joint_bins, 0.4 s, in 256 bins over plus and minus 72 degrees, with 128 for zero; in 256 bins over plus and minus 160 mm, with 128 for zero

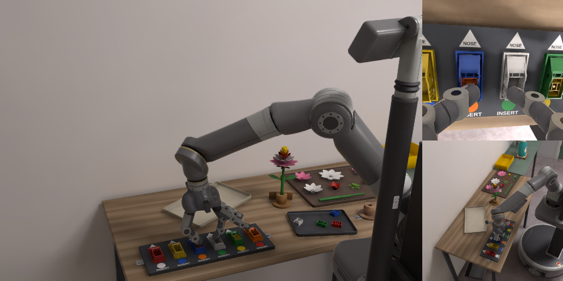R joints -82 33 -20 88 -16 79 120, 290 516 54, 2 -14 -99, 16 -98 14, 33, tips 0 -28 176, 30 125 157, 0 28 178, -30 122 159. Torso joints 578. Camera -927 744 845, 91 -18 -36, -20 -98 0

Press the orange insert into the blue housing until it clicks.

128 121 127 129 124 134 123 29 128 134 126 128 124 131 128 122 126 128 124 132 129
